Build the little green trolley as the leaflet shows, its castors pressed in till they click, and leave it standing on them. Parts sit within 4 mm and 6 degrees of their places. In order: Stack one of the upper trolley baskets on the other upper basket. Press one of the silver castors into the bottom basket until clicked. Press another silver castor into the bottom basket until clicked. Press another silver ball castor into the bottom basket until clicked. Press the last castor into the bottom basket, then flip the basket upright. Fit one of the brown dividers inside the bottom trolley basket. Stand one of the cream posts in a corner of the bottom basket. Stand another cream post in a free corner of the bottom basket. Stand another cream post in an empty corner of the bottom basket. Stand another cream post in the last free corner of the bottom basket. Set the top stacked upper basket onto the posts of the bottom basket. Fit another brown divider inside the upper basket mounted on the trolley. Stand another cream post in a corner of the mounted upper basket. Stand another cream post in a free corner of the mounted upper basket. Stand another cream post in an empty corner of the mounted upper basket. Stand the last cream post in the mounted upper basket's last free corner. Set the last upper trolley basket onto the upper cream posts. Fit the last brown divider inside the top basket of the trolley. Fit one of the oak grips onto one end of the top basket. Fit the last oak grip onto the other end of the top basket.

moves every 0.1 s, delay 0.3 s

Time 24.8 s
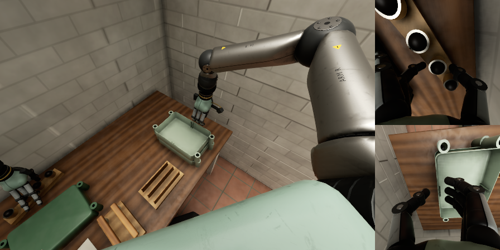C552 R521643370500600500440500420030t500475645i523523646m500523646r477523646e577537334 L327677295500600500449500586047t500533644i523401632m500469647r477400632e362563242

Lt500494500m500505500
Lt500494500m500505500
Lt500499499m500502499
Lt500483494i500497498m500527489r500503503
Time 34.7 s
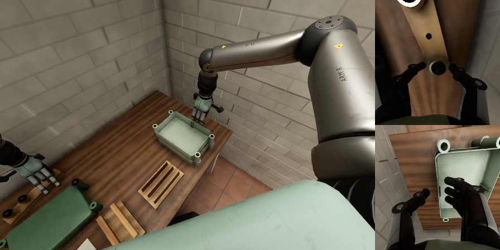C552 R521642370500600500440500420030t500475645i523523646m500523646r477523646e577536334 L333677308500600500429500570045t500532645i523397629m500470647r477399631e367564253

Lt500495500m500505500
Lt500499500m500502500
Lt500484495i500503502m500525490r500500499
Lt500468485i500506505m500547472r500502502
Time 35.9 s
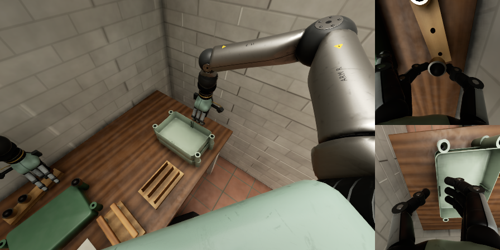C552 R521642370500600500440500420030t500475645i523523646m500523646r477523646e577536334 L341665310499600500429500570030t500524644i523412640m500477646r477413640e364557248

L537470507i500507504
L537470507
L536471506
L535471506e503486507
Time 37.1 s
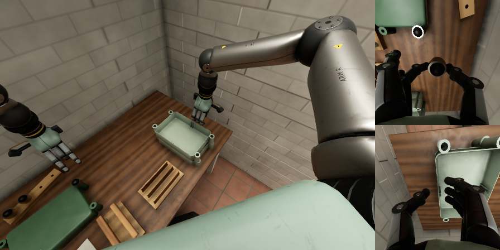C552 R521642370500600500440500420030t500475645i523523646m500523646r477523646e577536334 L375637317499600500429500570030t500524644i523421645m500477646r477420645e364541248

B501503507
B502509520
B503517535
B504523547
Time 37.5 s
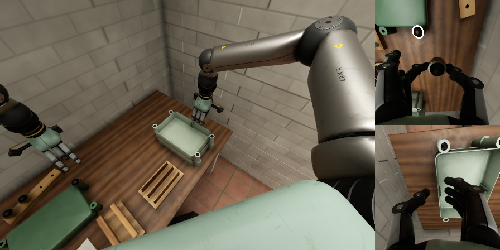C552 R520642370499600500440500420030t500475645i523523646m500523646r477523646e577536333 L375637317499600500429500570030t500524644i523421645m500477646r477420645e364541249

B505528558
B505532566
B505533569
B505534572
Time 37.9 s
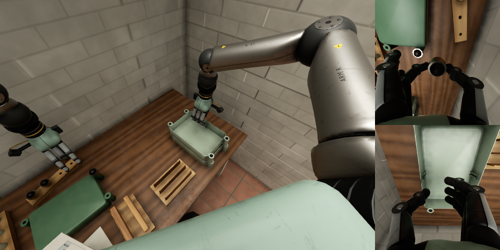C553 R520642370500600500440500420030t500475645i523523646m500523646r477523646e576536333 L374637317499600499429500570030t500524644i523421645m500477646r477420645e364541248

L501498498 B505533571
B505531566
B504527558
B504523549
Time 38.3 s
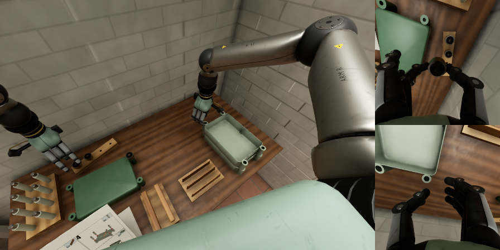C552 R521642370500600500440500420030t500475645i523523646m500523646r477523646e582536332 L375637317500600500429500570030t500524644i523421645m500477646r477420645e367541252

B503517536
B502510522
hold
hold
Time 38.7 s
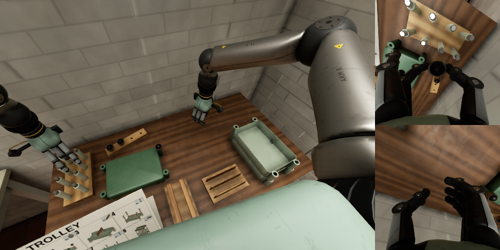C552 R522642370500600500440500420030t500475645i523523646m500523646r477523646e580536333 L376637317500600500429500570030t500524644i523421645m500477646r477420645e367541250

hold
hold
hold
hold
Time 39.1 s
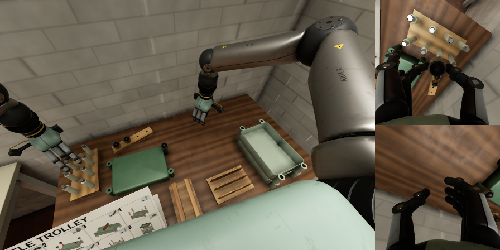C552 R521642370500600500440500420030t500475645i523523646m500523646r477523646e577536333 L375637317499600500429500570030t500524644i523421645m500477646r477420645e364541248

hold
hold
L502497499
L505490497500498500500
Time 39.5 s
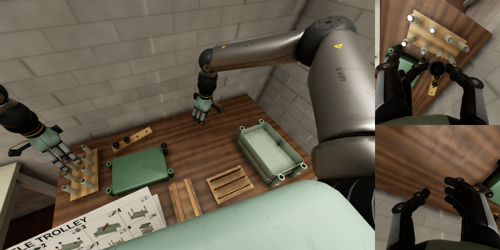C552 R521642370500600500440500420030t500475645i523523646m500523646r477523646e577536334 L375637317500600500429500570030t500524644i523421645m500477646r477420645e365541248

L509485494500496500500e501491499
L521497486500490500500e500493497
L533514478500484500500e498503496
L539523473500482500500e496511495
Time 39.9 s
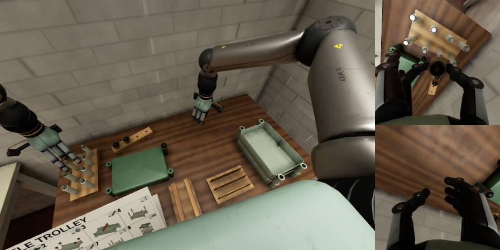C552 R521642370500600500440500420030t500475645i523523646m500523646r477523646e577536333 L377634316500600500427500568030t500524644i523421645m500477646r477420645e364539247

L540524474500481500500e498513500
L541524473500480500500e500513504
L541524473500480499500e501512506
L539523474500481499500e502514508
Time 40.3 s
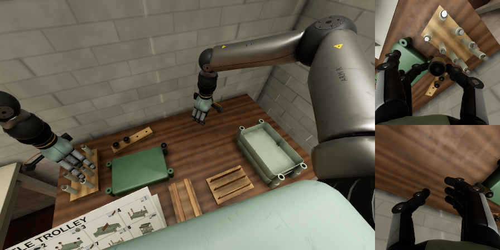C552 R521642370500600500440500420030t500475645i523523646m500523646r477523646e577536334 L394644305499600500410499543030t500524644i523421645m500477646r477420645e363542245

L536522475500482500500e502518509
L529517480501486500500
L522512486501490499500
L512505492500494499500
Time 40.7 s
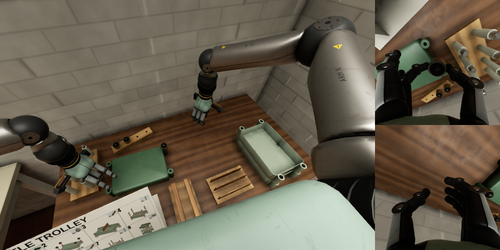C552 R521642370500600500440500420030t500475645i523523646m500523646r477523646e577536334 L411654294499600500401499517030t500524644i523421645m500477646r477420645e363549248

hold
hold
hold
hold
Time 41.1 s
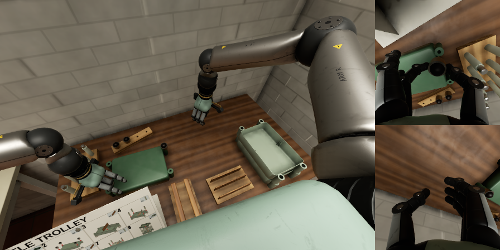C552 R521642370500600500440500420030t500475645i523523646m500523646r477523646e577536334 L415656291500600500400500509030t500524644i523421645m500477646r477420645e364552250

L500500499
L499500499
hold
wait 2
L498507495500500499500
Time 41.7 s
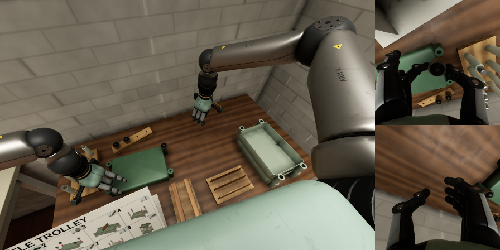C552 R521642370500600500440500420030t500475645i523523646m500523646r477523646e577536334 L415657291500600500400500509030t500524644i523421645m500477646r477420645e364552249

L497515492499500497500
L497516494
L498515497500500498500
L500512498
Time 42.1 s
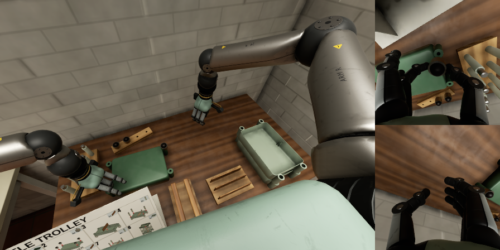C552 R521642370500600500440500420030t500475645i523523646m500523646r477523646e577536334 L414660290502600499400502509030t500524644i523421645m500477646r477420645e363554247

L501509499
L501504499
hold
hold
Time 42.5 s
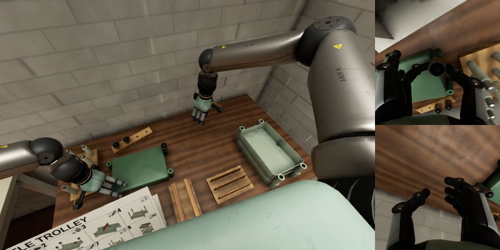C552 R521642370500600500440500420030t500475645i523523646m500523646r477523646e577536334 L414666289504600499401504509030t500524644i523421645m500477646r477420645e363557247

L500502499
L500505500
L501506500
L501506499
L500508499
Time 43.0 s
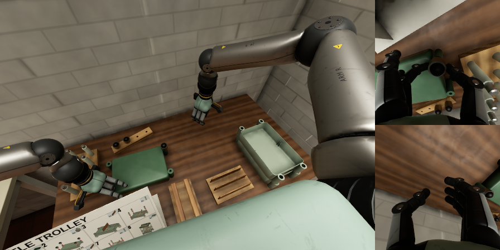C552 R521642370500600500440500420030t500475645i523523646m500523646r477523646e577536334 L413668289504600499401504510030t500524644i523421645m500477646r477420645e363558247

L500511499
L500513499
L500514499
L500515499
